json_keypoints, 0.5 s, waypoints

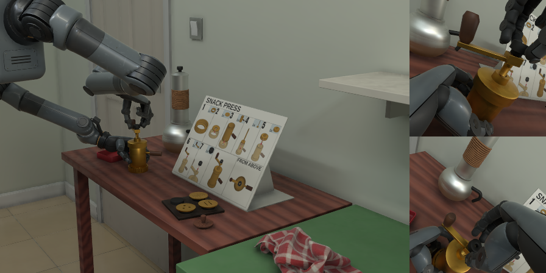R 485 -84 168, 0 -1 -100, 97 -24 0, 29, tips 17 23 124, 26 69 125, 6 67 124, -13 42 59. L 484 -82 42, -14 -87 -47, -99 16 0, 49, tips 18 -13 123, 26 -79 125, 6 -79 125, -14 -43 57. Base. Camera -669 -1480 616, 71 66 -27, 68 -73 0
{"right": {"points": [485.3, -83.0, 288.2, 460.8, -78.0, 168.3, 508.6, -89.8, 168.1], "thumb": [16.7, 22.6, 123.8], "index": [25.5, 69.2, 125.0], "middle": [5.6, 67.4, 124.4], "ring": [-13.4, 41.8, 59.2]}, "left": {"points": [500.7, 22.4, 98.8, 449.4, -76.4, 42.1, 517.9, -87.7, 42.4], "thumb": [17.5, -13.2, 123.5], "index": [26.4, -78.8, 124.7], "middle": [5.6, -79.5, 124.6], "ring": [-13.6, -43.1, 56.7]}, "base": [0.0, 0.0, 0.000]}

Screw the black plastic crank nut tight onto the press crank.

{"right": {"points": [481.8, -82.8, 288.4, 462.6, -102.0, 168.5, 500.7, -64.5, 168.3], "thumb": [16.7, 21.1, 123.7], "index": [25.5, 71.2, 125.0], "middle": [5.6, 71.5, 124.4], "ring": [-13.4, 40.8, 65.2]}, "left": {"points": [500.8, 22.0, 98.8, 456.7, -78.1, 42.4, 510.6, -87.0, 42.4], "thumb": [22.3, -56.2, 110.1], "index": [25.5, -56.8, 120.7], "middle": [5.6, -56.7, 118.3], "ring": [-13.5, -43.2, 56.7]}}
